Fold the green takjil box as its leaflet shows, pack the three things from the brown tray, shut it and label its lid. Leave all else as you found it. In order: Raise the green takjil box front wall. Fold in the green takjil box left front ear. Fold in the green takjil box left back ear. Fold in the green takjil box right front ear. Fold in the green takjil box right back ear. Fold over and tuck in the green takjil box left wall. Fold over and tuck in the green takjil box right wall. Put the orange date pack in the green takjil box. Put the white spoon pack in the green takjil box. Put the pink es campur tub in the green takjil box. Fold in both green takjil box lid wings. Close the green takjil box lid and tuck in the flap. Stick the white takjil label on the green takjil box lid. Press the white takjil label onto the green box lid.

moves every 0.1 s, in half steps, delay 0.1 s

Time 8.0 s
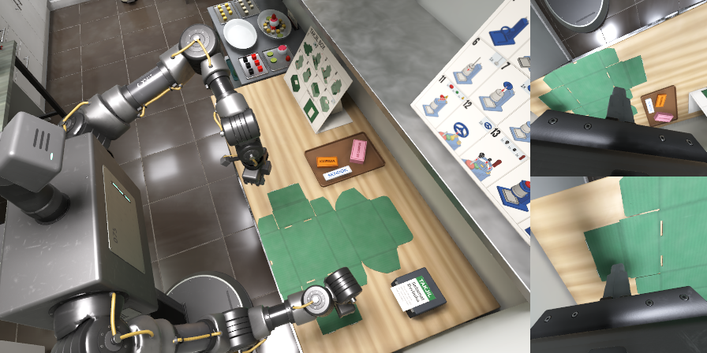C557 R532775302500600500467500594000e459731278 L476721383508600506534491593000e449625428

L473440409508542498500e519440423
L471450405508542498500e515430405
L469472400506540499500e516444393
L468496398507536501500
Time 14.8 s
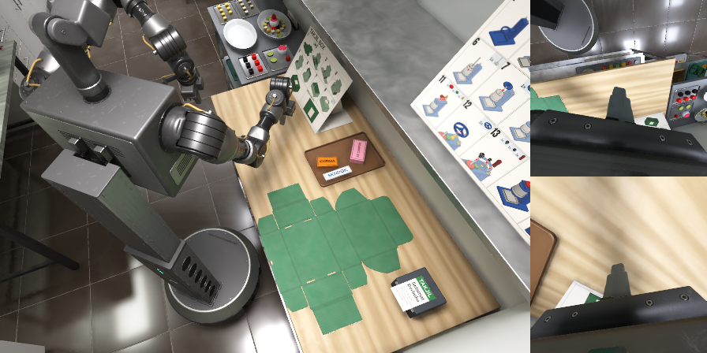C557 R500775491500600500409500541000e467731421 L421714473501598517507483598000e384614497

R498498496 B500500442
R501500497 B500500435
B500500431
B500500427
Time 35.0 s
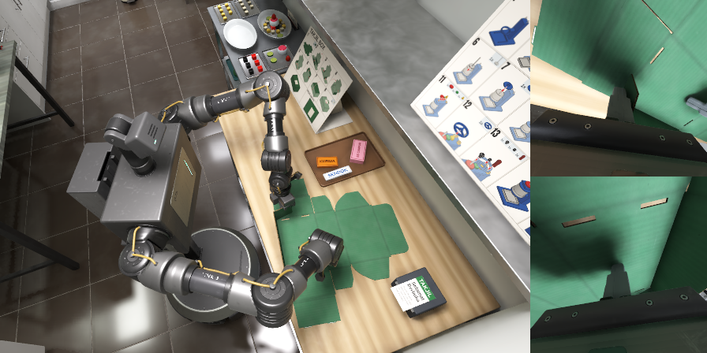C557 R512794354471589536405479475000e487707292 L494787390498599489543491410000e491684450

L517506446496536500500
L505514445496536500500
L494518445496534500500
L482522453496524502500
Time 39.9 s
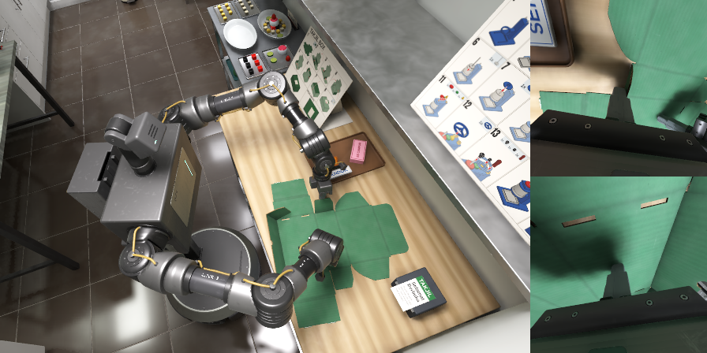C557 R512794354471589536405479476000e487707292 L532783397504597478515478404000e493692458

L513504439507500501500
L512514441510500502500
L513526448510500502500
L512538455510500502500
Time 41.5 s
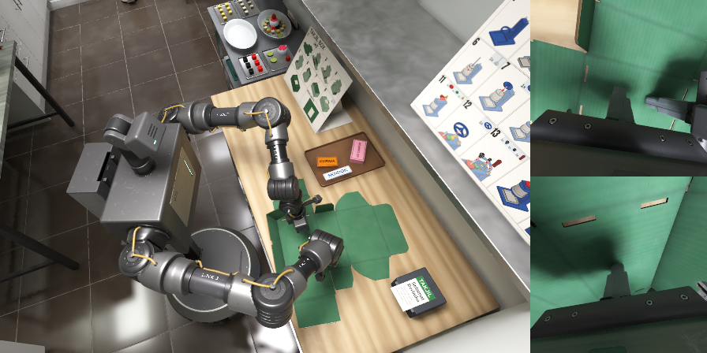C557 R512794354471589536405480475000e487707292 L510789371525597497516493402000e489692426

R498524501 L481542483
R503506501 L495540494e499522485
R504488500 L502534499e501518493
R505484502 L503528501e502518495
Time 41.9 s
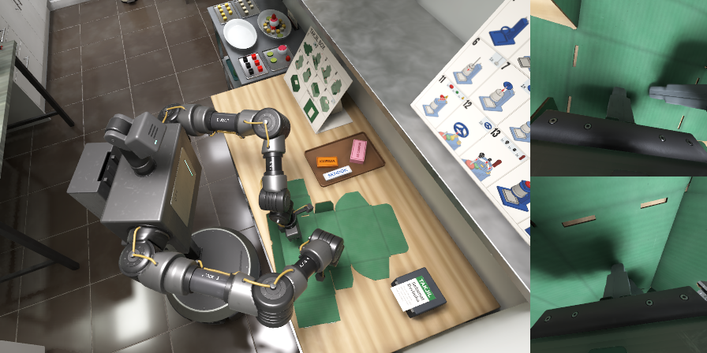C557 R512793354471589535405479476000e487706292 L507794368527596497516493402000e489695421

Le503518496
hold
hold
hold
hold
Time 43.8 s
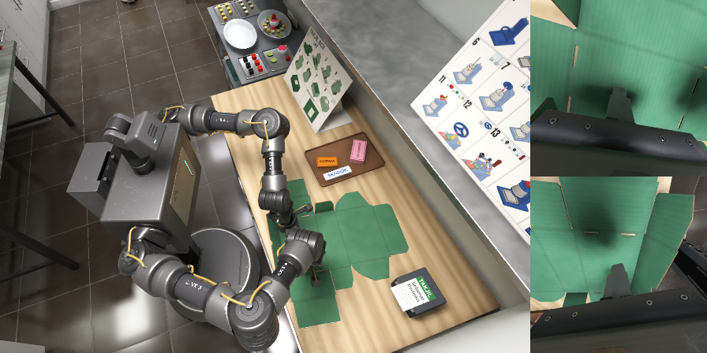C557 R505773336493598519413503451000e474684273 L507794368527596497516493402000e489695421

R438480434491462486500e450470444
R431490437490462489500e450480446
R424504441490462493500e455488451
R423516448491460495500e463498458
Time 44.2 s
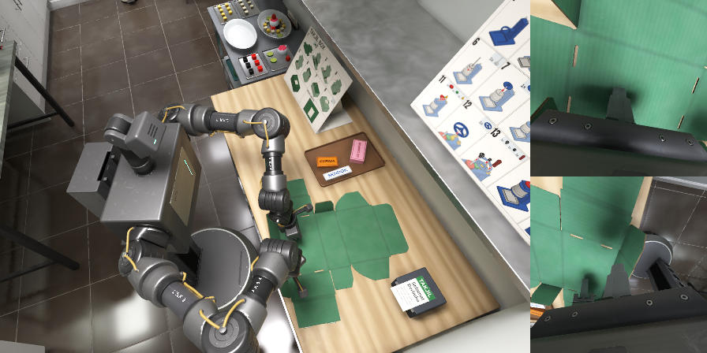C557 R491769323499599512429507430000e464680262 L507794368527596497516493402000e489695421

R434536458492458497500
R454556468494458496500
R481578483495460498500
R501590493497460499500
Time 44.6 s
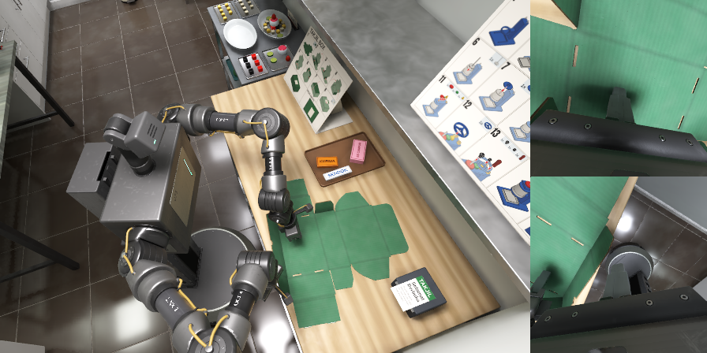C557 R478776315500600506452506412000e462685257 L507794368528596497516493402000e489695421

R517584499499458498500
R531566501499460498500
R557538504499464498500e525518521
R579514507499466498500e525500530
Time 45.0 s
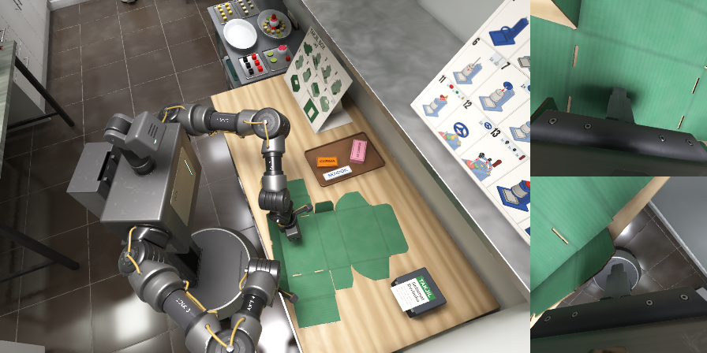C557 R482792315499600505479505402000e468695260 L507794368527596497516493402000e489695421

R578498506504466498500e516492524
R560492505505464497500e506492513
R548488508505466497500e506490513
R545484516505470497500e511492519
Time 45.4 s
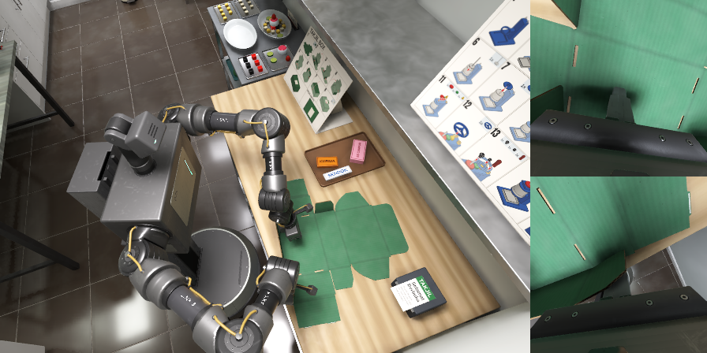C557 R495791316499600507504507400000e470693264 L507794368527596497516493402000e489695421

R545480530505480502500
R539480541504492505500
R529486553503498505500
R518492558501500506500
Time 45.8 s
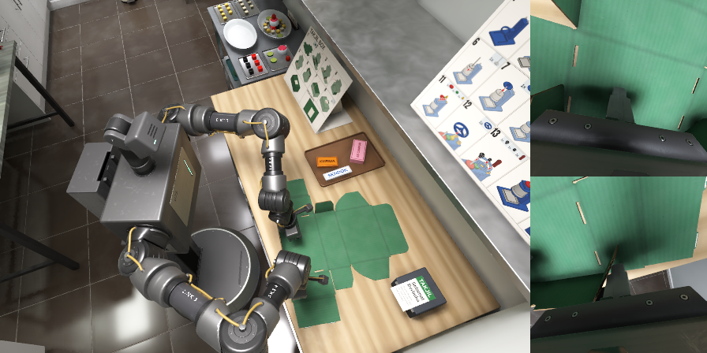C557 R502787322497599510515510402000e475691271 L507794368527596497516493402000e489695421

R508500556501500506500
R499506554503500505500
R490516549503500505500
R481520544
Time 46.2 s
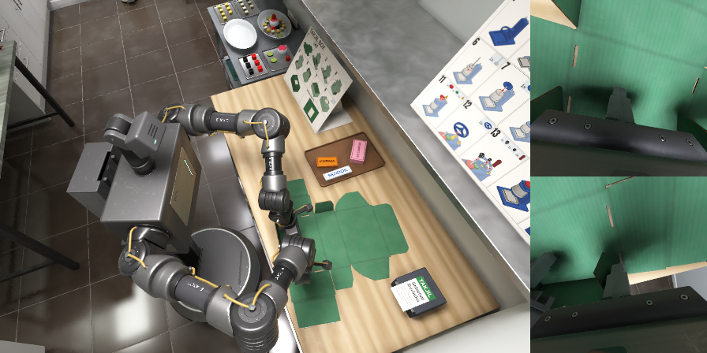C557 R502786334493599510515511402000e480692279 L507794368527596497516493402000e489695421

R472524535500500504500
R470526525500500504500
R475524516500500504500
R488518508
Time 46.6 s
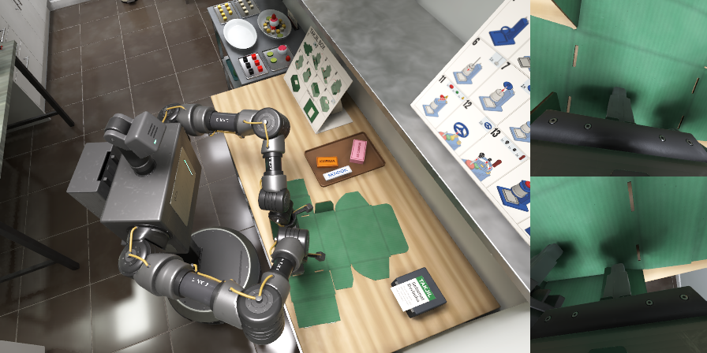C557 R496791340491599510515512402000e482695283 L507794368527596497516493402000e489695421

R528506502496500497500
R566496500494500492500e510486531
R596490493490500489500e512480539
R606490481490500487500e511480541
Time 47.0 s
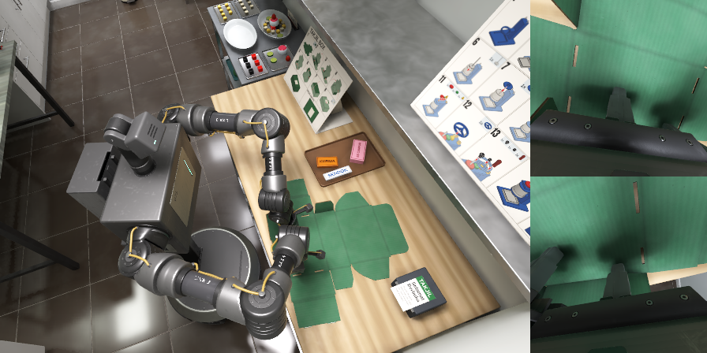C557 R503791341494600508515508402000e484694288 L507794368527596497516493402000e489695421

R601494461491500491500
R594496441493500494500
R582500426
R578502421496500497500
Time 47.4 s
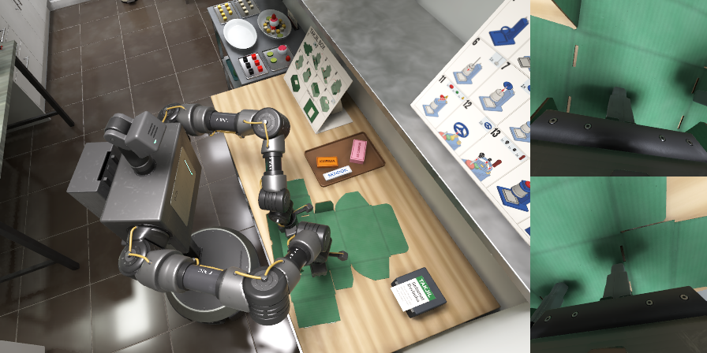C557 R522789332499600502515502401000e485693291 L507794368527596497516493402000e489695421

R579510423
R582514431497500499500e512532516
R576520445e515538526
R563520460e515538533
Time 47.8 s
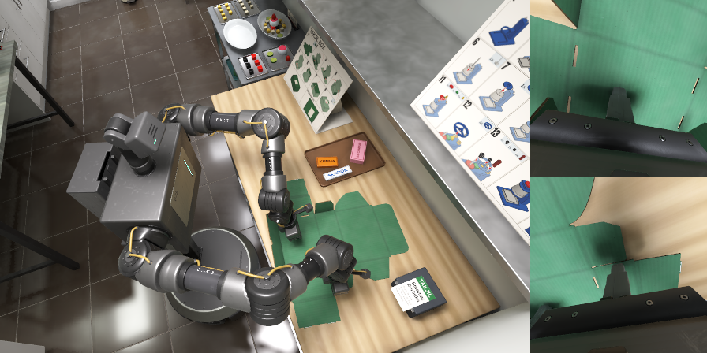C557 R537790318500600501515501401000e487698294 L507794368527596497516493402000e489695421

R538514478e509528520
Re503510507
R504506500
hold
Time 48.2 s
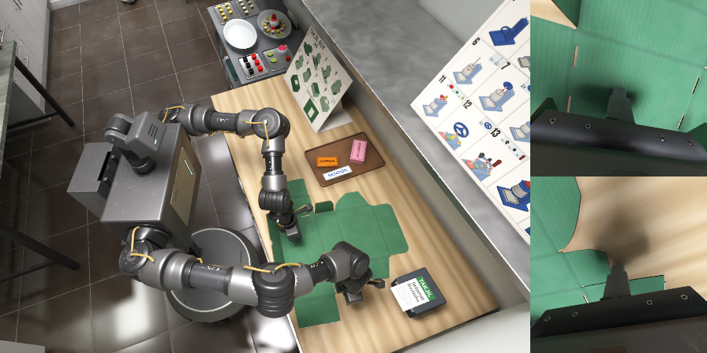C557 R543792314500600500515500401000e488701297 L507794368527596497516493402000e489695421

hold
hold
hold
R504506500
hold
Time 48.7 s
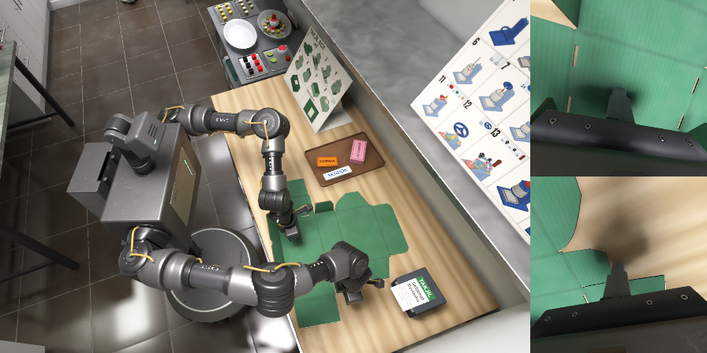C557 R543792314500600500515500401000e488701297 L507794368527596497516493402000e489695421

hold
hold
R507514501
R509522505
R506522508
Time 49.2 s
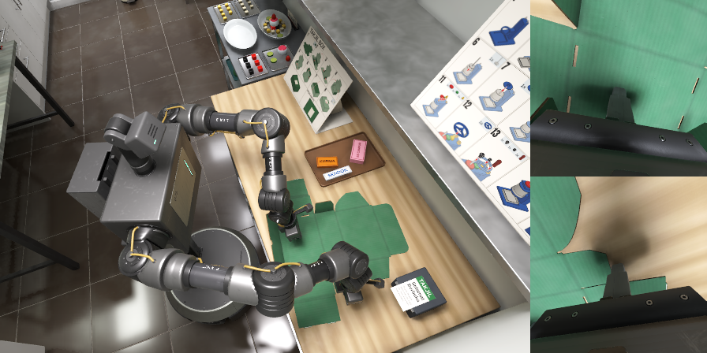C557 R544794314500600500515500401000e488703298 L507794368527596497516493402000e489695421

R502514510
R502508510
R502504510
R502502510500500500500
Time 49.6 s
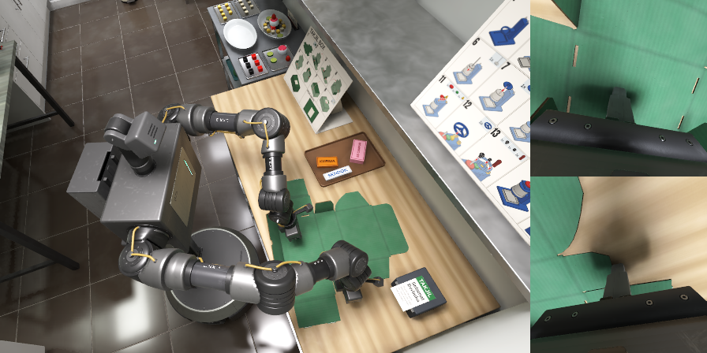C557 R544795316500600500515500401000e489703299 L507794368527596498516493402000e489695421

R503498507
R502488510
R502480510
R502472514510500502500
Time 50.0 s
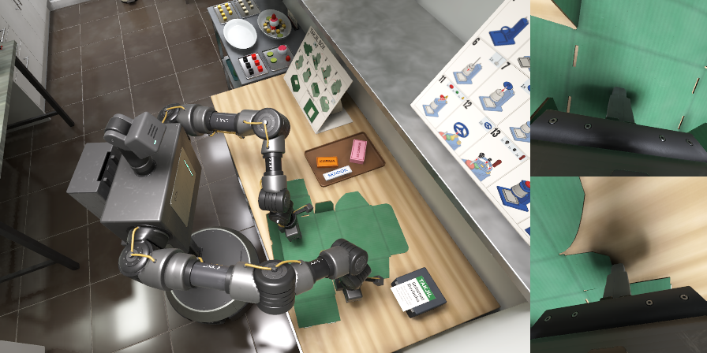C557 R544793316501600499515499401000e488702299 L507794368527596498516493402000e489695421

R500466520518500505500
R500462529524498504500
R498464538527498505500
R496474548527498505500
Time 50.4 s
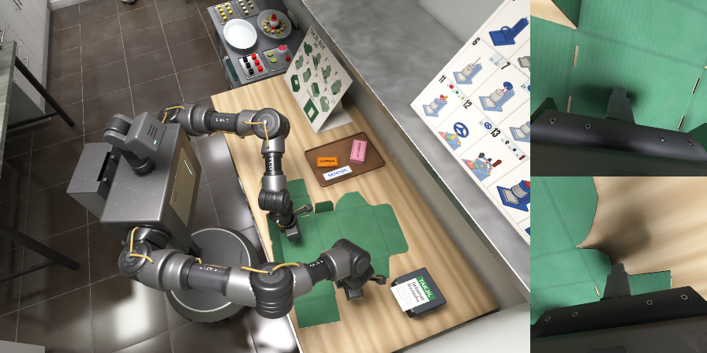C557 R543785319499599512515512402000e487698295 L507794368527596498516493402000e489695421

R496486557522500505500
R495502564515500504500
R497510563
R495506560497500499500
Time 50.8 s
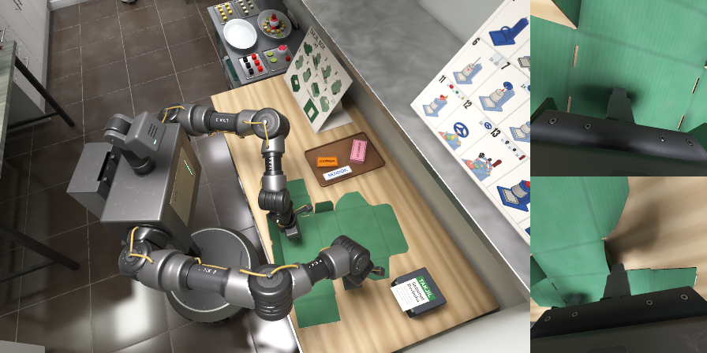C557 R542783331497598522515522404000e487698295 L507794368527596497516493402000e489695421

R494504558493500499500
R494512558491500500500
R497526554491500500500
R496540544491498500500
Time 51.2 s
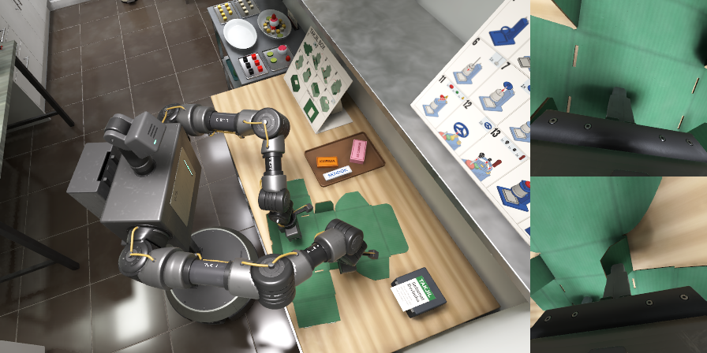C557 R540785343498599516515516402000e489699303 L507794368527596497516493402000e489695421

R497546532491500500500
R500542520493500499500
R502532510495504498540
R506506495495526503540
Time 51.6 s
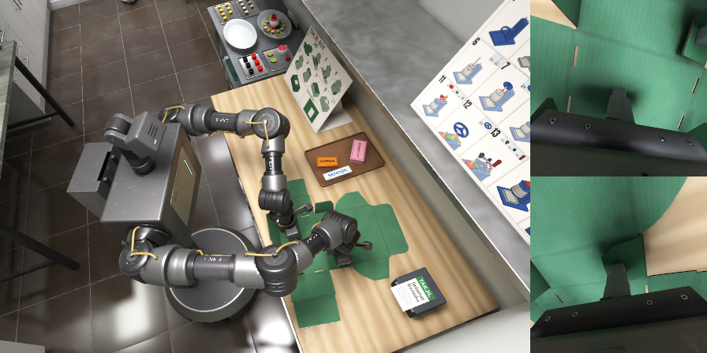C557 R539792348499599510514510402000e490703309 L507794368527596497516493402000e489695421

R508482485494554507540
R510466478493574510540
R507462477492582511540e498476510
R508462474492588511540e496464511
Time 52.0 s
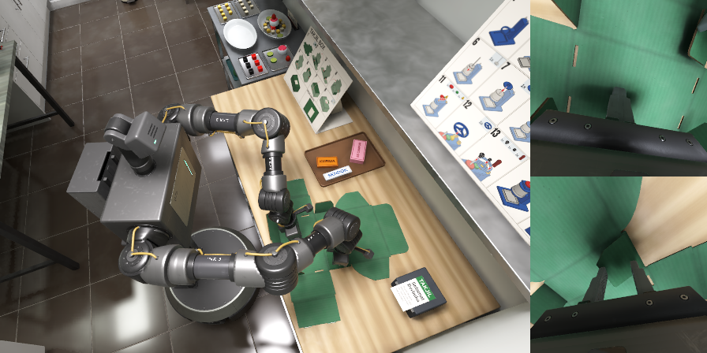C557 R540786344497600507469506405056e490701310 L507794368527596497516493402000e489695421

R508462474489592510540e495464513
R509464472488594508539e495466513
R506466471488590508500e494468511
R505466469489586505500e494470507 L503530501
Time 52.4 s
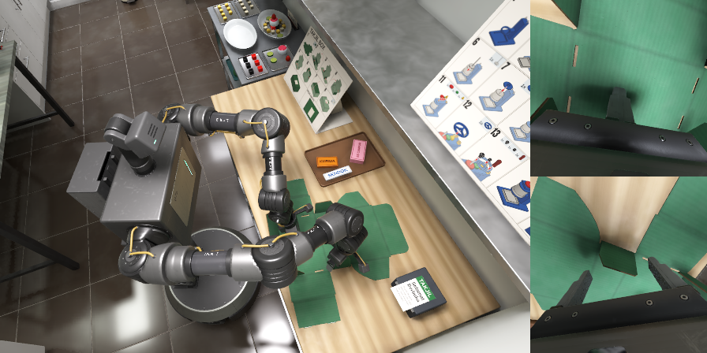C557 R540778339495600502418497443110e489694312 L507794368527596497516493402000e489695421

R505470469491578504500e495476504 L503532501
R502494475493558503500e497488499
R499520485495536503500e499502494 L503534501
R499540494496516502500 L503536501
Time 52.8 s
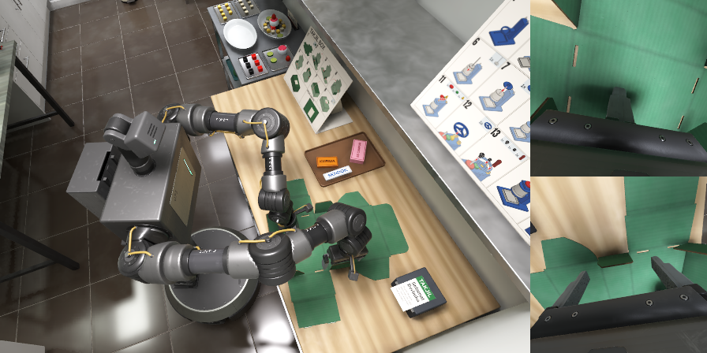C557 R540775334493600499402493482110e489691312 L507794368528596497516493402000e489695421

R501548497 L503538501
R504552498
R504554500
R506546499
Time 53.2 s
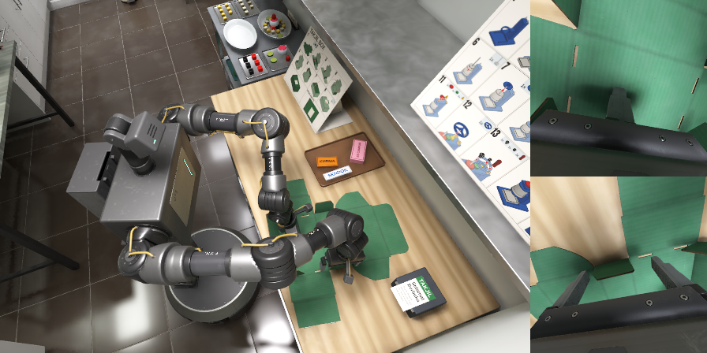C557 R539784334493600498401493484110e490697311 L507794368528596497516493402000e489695421

R506538499
R504518498
R496500497
R494484496
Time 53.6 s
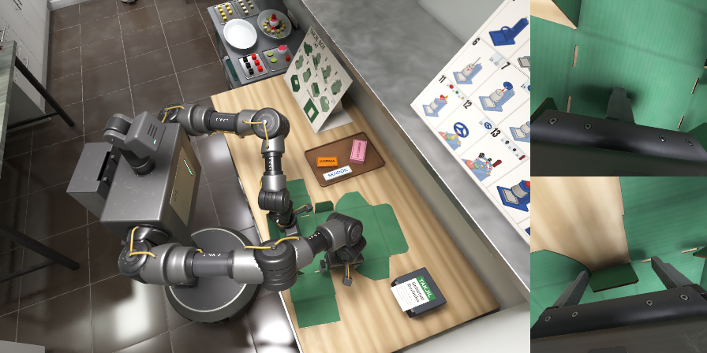C557 R538788334493600498401493484110e490699310 L507794368528596497516492402000e489695421

R491476495
R487468495
R475464494500502504500
R463464491499500507500
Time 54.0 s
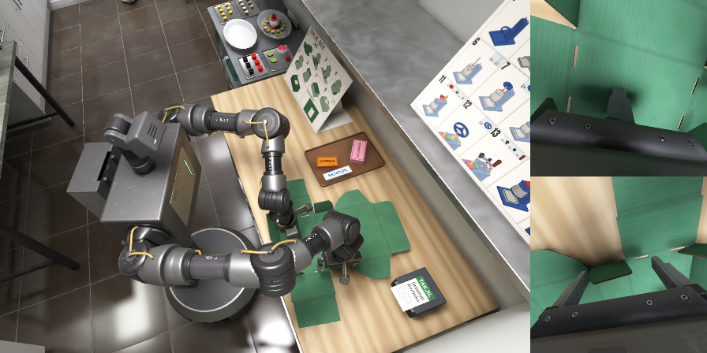C557 R535781333494600499401494485110e488693305 L507794368528596497516492402000e489695421

R451464490500500509500e483454468
R440472486500500509500e480452461
R431482486498500510500e480466457
R427496486499500512500e481480456
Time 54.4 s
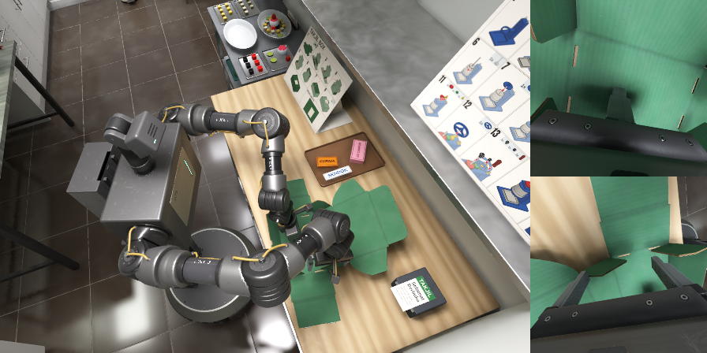C557 R524773332492600498401492485110e484684297 L507794368528596497516492402000e489695421

R431506486499500512500e486492460
R457512489
hold
hold
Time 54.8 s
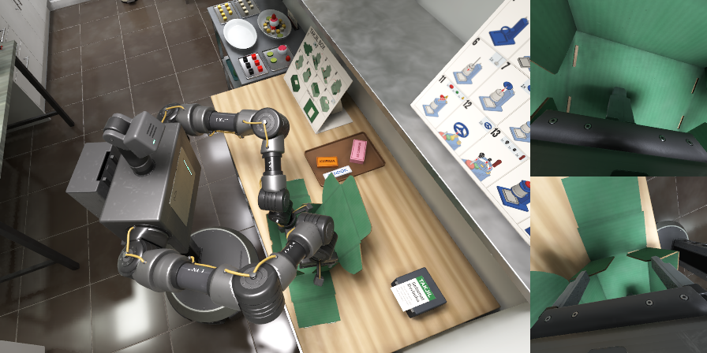C557 R515772330490599498402490485110e482683291 L507794368528596497516493402000e489695421

hold
R487514495498500510500e501496506 L503534501
R472514493499502512500e496490502 L503530501
R477520493500502500500e489492481
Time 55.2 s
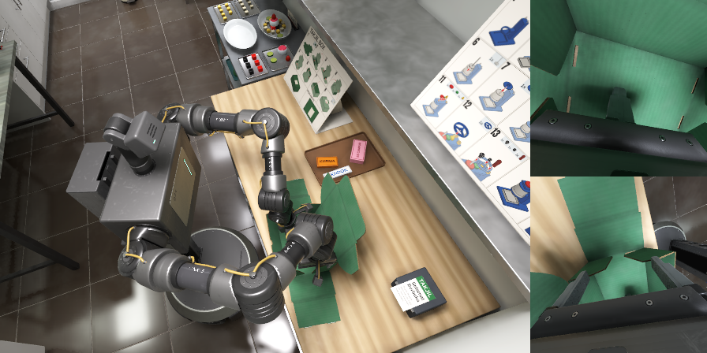C557 R512772330487599498402487485110e481681290 L507794368528596497516492402000e489695421

R491524495502500486476
R501524497503500488500
R504522498500500500460
R506526499500500504464
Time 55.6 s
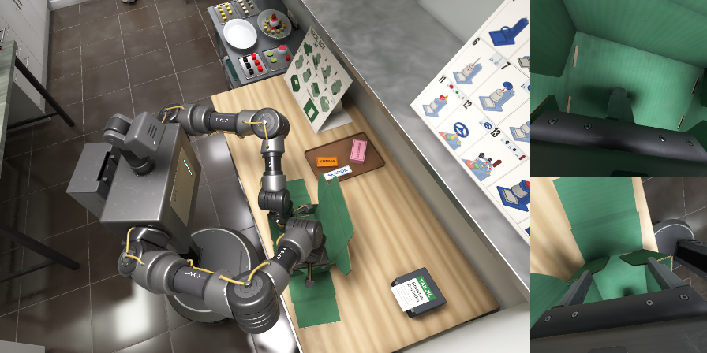C557 R511774330495600499401494485083e479681286 L507794368528596497516493402000e489695421

R506528499498500505460
R505530497498500514470
R505528497497500521500
R498526505497500521500
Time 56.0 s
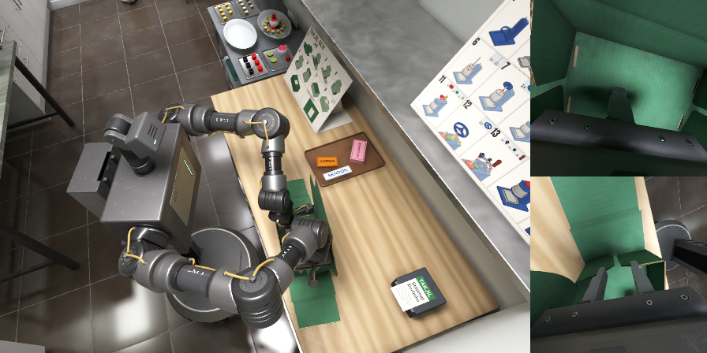C557 R512776330488599498402488485039e482683291 L507794368528596497516492402000e489695421

R494526516
R490526527
R491528533 L503524501
R493534528 L496492502
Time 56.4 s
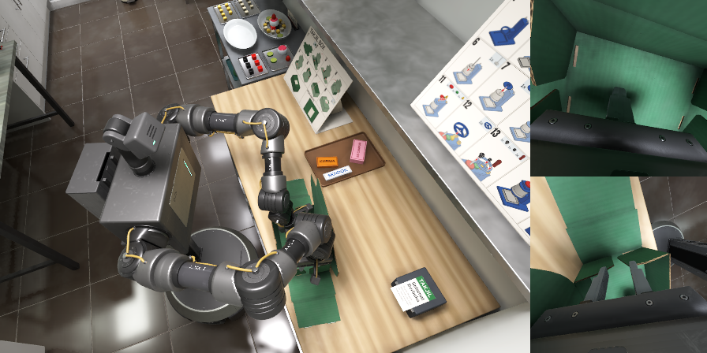C557 R511776333485599497402485487037e483683295 L507794368528596498516493402000e489695421

R497536512 L489452505
R497534504 L485412505
L481394511500502500500e482414528
L480410538e486420546
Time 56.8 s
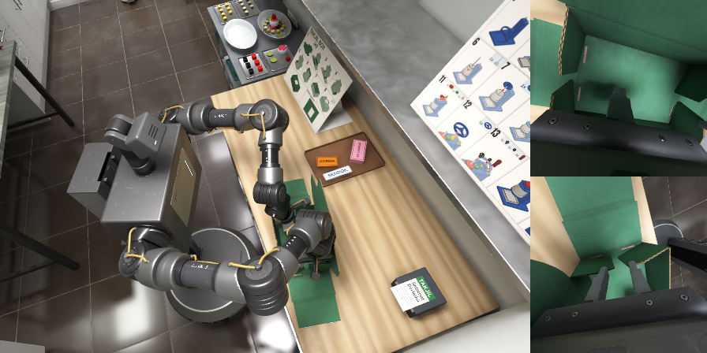C557 R512776335485599497402485487037e483684295 L503779370527596497515493401000e487683425

L480432567
L482464593
L483490605
L484506611500500504500
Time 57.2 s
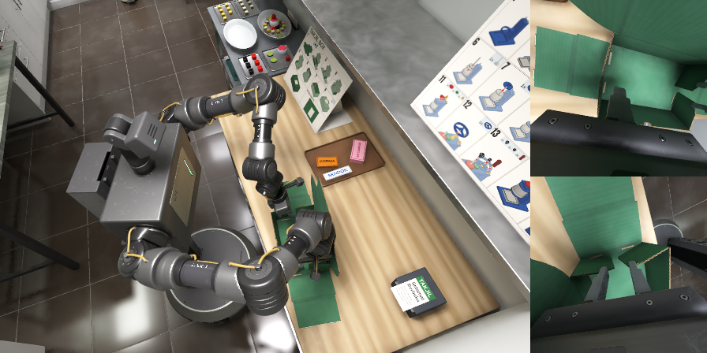C557 R512776335485599497402485487037e484684295 L498770386528596497515493401000e486674441

L485512613502500508500e501496606
L487522614504500514500e498504609
L490530611504502518500e496518605
L491538608506502522500
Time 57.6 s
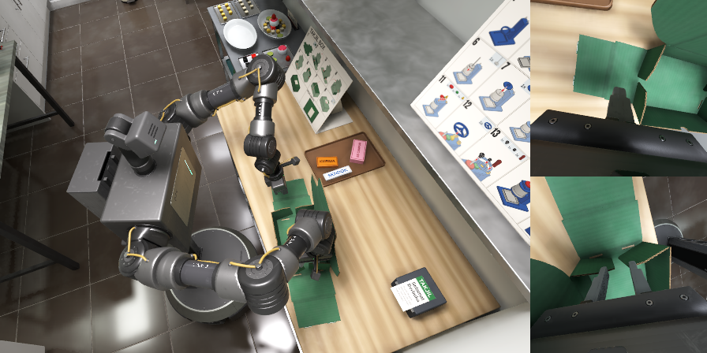C557 R512777335485599497402484486037e484684296 L495773410520598498515495401000e486675463

L494544605505500524500
L497556597502500523500
L500568589501500522500
L502572561501500515500
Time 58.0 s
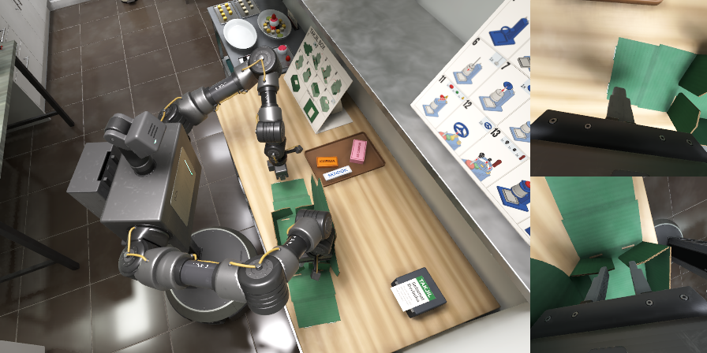C557 R512777335485599497402484486037e484684295 L493784430505600500515499401000e485685483

L505568533501500511500
R495530498 L503544512
L504518503
hold
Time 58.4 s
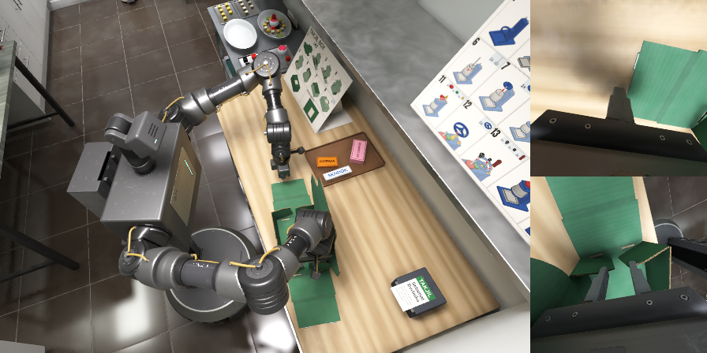C557 R512777335485599497402485486037e484684295 L493793434500600500514500401000e486693486

hold
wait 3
L503500496
hold
hold
